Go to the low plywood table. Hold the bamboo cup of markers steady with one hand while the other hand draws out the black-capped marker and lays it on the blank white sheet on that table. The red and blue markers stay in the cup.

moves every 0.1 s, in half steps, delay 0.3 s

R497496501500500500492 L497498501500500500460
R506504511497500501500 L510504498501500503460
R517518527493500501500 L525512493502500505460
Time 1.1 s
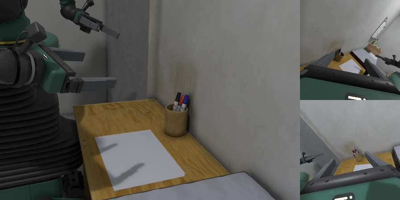C520 R473537404560518578571534438110e429450373 L460530525574524437445468423110e398438556

R532530544488500503500 L543522486503498508460
R540540554485502505500 L553530481504496510460
R546546561482502506500 L560536475505496513461
R550550567482502506500 L563540470507496514500
R551552569480502507500 L565542464508496516500
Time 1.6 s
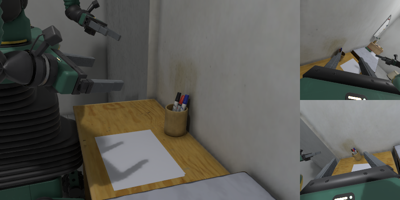C520 R480544412560525576570531435102e434450376 L469535523573530439448466422052e403439554

R550552571480502507500 L566540463508496516500
R550552571478504506500 L564540462508494516500
R550552571478504506500 L562540461508494516500
R550550573478504506500 L562540461508494516500
R550550573478504506500 L562540461508494516500
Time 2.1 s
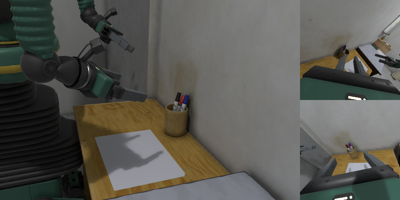C520 R494558430559541569567523429102e446452381 L487547513570544443455464418028e414443549

R547550574478504506500 L562540461508494516500
R547548574478504506500 L564540462510494517500
R546548576478506506500 L564540462511494515500
R546548576478506506500 L564540462509492515500
R542542570478506506500 L557536468507492514500
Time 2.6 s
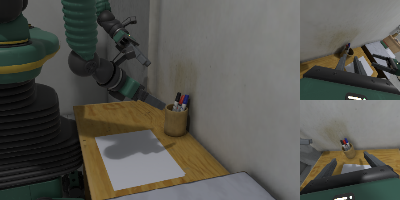C520 R508573450558557559564513424102e462457394 L504559502564558449464464414028e425449542

R535536560481504505500 L549530471508494512500
R527526550484504502500 L540522478507494509500
R521520537488504502500 L531516483505496509500
R514512523493502501500 L518510488
R506502511 L508502497502498501500
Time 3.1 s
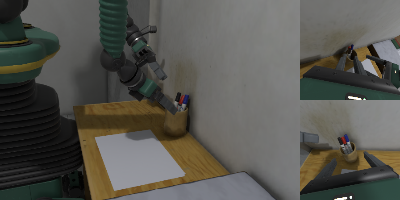C520 R518584467557569546561502421102e474461417 L519569493559569457473466410028e434458536

R499496502498500499500
R498494499
hold
hold
L496496500
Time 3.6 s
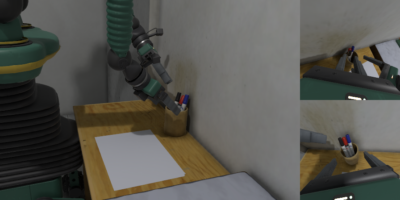C520 R520586470557571543560500420102e475462423 L522570492558571459475467409028e436460535

R497494501
L496496500
hold
hold
R510514508500500500496 L501500498
R520532515 L503506497
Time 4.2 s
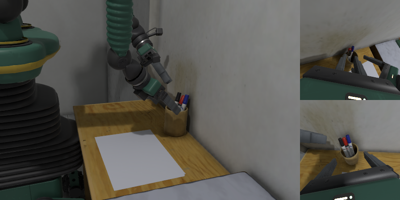C520 R520586470557571543560500420102e475462423 L521570492558570459475467409028e436460535

R528550521 L509510495
R533558525 L512512492
R530556526 L513516490
R527550522 L513518490500500500500
R523540518e514548513 L511516489
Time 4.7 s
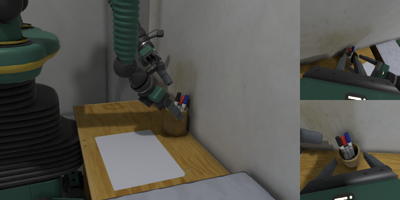C520 R526596474556571543560500420098e480472426 L523572491558571459475467409028e437463534

R517530516500502500494e510538507 L510510491
R510518508 L507508494
R505508504 L505504498
hold
R499498502
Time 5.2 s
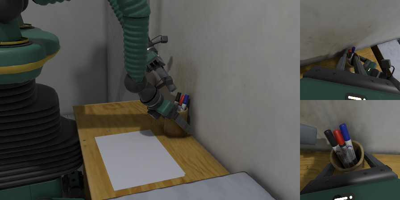C520 R532607479556571542560501420098e484484429 L527577488557571459475467409028e440468533

hold
R497496501500500500483
hold
hold
hold
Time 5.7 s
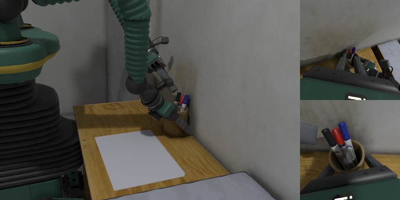C520 R532608479557571542560500420082e484484429 L527577488557571459475467409028e441469533

R498498499500500500492
hold
R498500499
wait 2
L507508494
L514518488
L514520487
L513516490
L509510493
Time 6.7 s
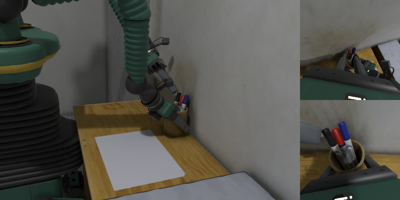C520 R532608479557571542560500420082e484484429 L529580487557571459475467409028e442471533

L505504498
L501500498
hold
hold
L497496501500500500480
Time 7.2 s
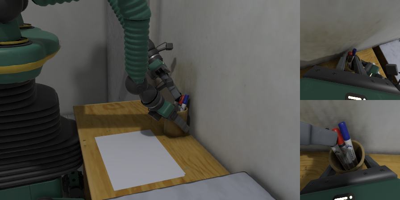C520 R532608479557571542560500420082e484484429 L531583485557571459475467409028e444475532

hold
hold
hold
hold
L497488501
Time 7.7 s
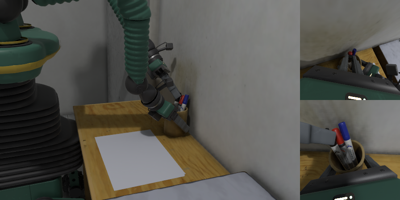C520 R532608479557571542560500420082e484484429 L531583485557571459475467409014e444475532

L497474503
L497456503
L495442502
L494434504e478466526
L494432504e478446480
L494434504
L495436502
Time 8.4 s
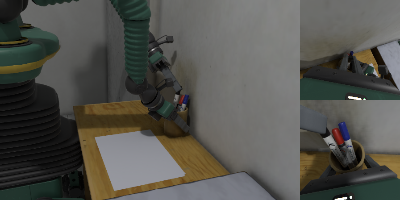C520 R532608479557571542560500420082e484484429 L531573486558571459475467409015e440469537

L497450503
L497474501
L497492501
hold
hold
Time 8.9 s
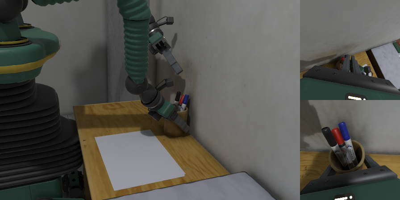C520 R532608479557571542560500420082e484484429 L531557487558571459475467409006e435457529

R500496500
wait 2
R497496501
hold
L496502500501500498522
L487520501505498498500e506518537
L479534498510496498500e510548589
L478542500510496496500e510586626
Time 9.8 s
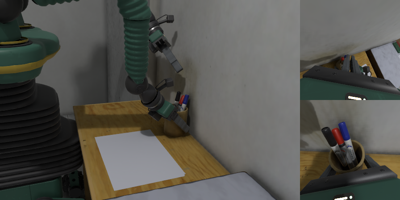C520 R532608479557571542559500420082e484484429 L531558487558571459475468409013e435457529

L483540504513494490500e511602609
L483546499514492488500e514590560
L490544493514492488500e517570520
L497536492512494492500e518552499
L502526494509496495500e515534491
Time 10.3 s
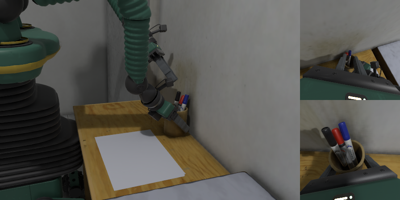C520 R532608479557571542559500420082e484484429 L526570487563572470478479405028e437476552

L503512499506498496500
L500502500
hold
hold
L507508499497498501500
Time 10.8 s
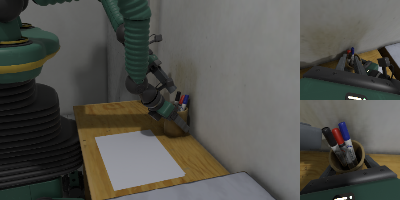C520 R532608479557571542560500420082e484484429 L526576486567570478481488403028e440484551

L517518496497496501500
L518520494
L516516494
L512510498500500500500
L505504498
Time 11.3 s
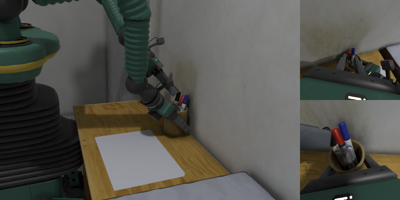C520 R532608479557571542559500420082e484484429 L529580485567571478482486403028e442487549

L501500498
hold
hold
L497496501500500500480
hold
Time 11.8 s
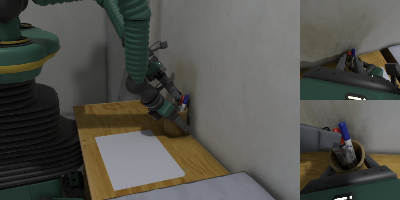C520 R532608479557571542559500420082e484484429 L531582484567571478483486402028e443489548

hold
hold
hold
L498486499
L498474499
L500454496
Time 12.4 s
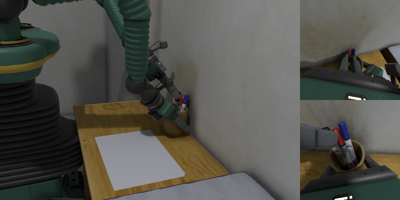C520 R532608479557571542560500420082e484484429 L531582484567571478483486402014e443489548

L503436493
L502422490
L502414490
L502420490
L502434490
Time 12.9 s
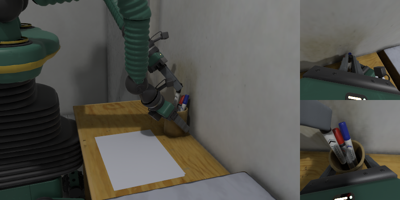C520 R532608479557571542560500420082e484484429 L532569482567571478483486402014e441478546

L500462494
L500484500
L499496502498500499500
hold
hold
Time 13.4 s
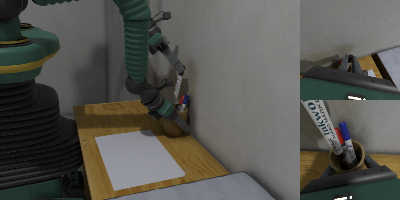C520 R532608479557571542560500420082e484484429 L533556480567571478482486402014e438468542

L497496501
Le499486482
Le497474466
Le496470459
L497494503e493470460
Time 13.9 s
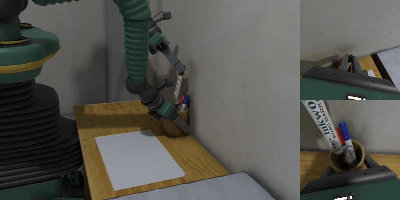C520 R532608479557571542559500420082e484484429 L533556481567571477482486403014e438467542

L492478510499498502500e485466474
L483460519496494505500e476458490
L471446527491490507500e464446498
L459440535487486510500e452442506
L440450540482478516500e445446516
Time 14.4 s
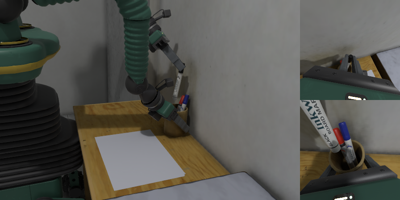C520 R532608479557571542560500420082e484484429 L531552482566571478485484402014e434457535

L421468538475472522500e443452526
L412494528472468525500
L412520517471464527500
L416538504473464528500
L419550496473464528500
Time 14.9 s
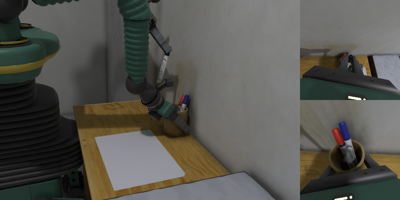C520 R532608479557571542560500420082e484484429 L515542492560577478509465407014e419443538

L424558490473464528500
L429562483473464528500e509496454
L434566477473464528500
L441566471474464526500
L447568467476464527500
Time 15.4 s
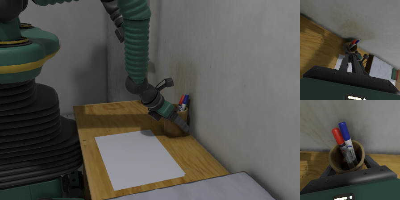C520 R532608479557571542559500420082e484484429 L495555490548584475549451428014e417439531

L451568462476464527500
L456566460476464527500
L462566456475464524500
L469564450475464524500
L473562445474464526500
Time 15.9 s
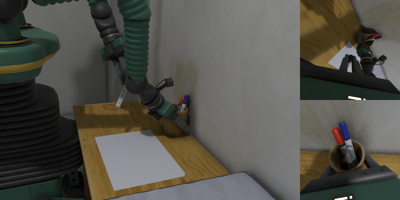C520 R532608479557571542559500420082e484484429 L482574481536588469580454462014e425444518

L478560443476464527500
L485558444476464527500
L491556440474464526500
L495556439474464526500
L501550446477468523500
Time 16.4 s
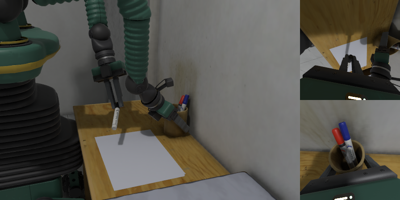C520 R532608479557571542559500420082e484484430 L476592466526588460596472501014e437459515

L504544454481472520500
L503538467484476517500
L504534480487482514500
L501526492494490508500
L499520497
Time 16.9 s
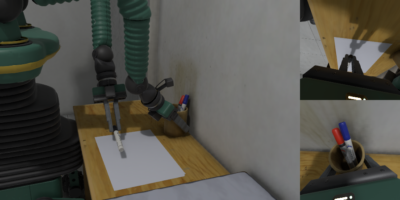C520 R532608479557571542559500420082e484484430 L476606453521584450595496532014e446479519

L499514502
L499508502
L499502502
hold
hold
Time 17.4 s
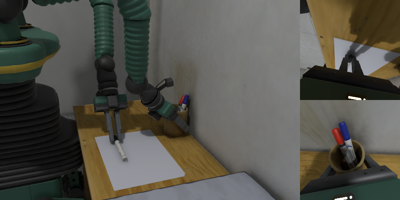C520 R532608479557571542560500420082e484484429 L477612451520583449593500537014e448485520

R498496499500500500516 L497498501500500500510
L498498499500500500507
hold
R499498502
R497496501 L499494502
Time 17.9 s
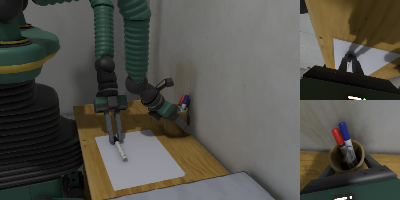C520 R532608479557571542560501420098e484484429 L477612451520583448593500537021e448486520

R491482496 L497486501
R485462489 L497474503500500500514
R474434480 L491452516
R460414472 L486434533
R452402469e457404488 L483418541
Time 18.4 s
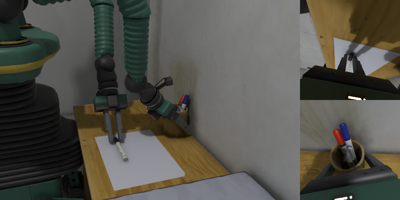C520 R531604478557571542559501420098e483481429 L477610452520583448593500537022e447484520

R455402468e449402492 L481412540
R460410470e446412484 L483424534
R464426476 L487442527
R478456486 L492466514
R491482496 L498486506
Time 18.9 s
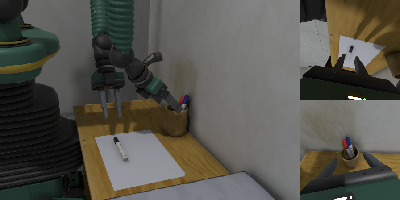C520 R520581470557571542559500420098e471456425 L473590461521583449593500537035e440466531

hold
hold
hold
hold
hold
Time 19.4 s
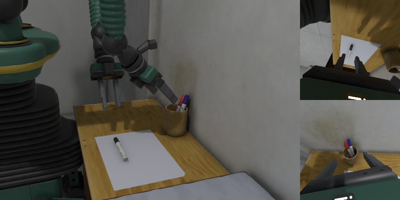C520 R517575468556571542560501420098e467451423 L472586463520583449593500537035e438463535

hold
hold
hold
hold
hold
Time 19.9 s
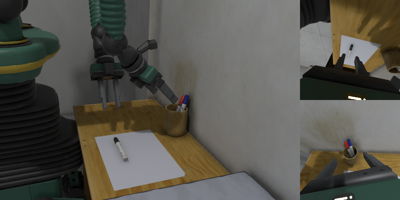C520 R517575468557571542560501420098e467451423 L472586463520583448593500537035e438463535

hold
hold
hold
hold
hold
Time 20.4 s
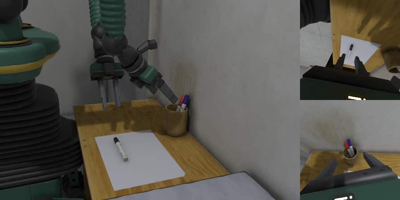C520 R517575468557571542560501420098e467451423 L472586463520583448593500537035e438463535

done
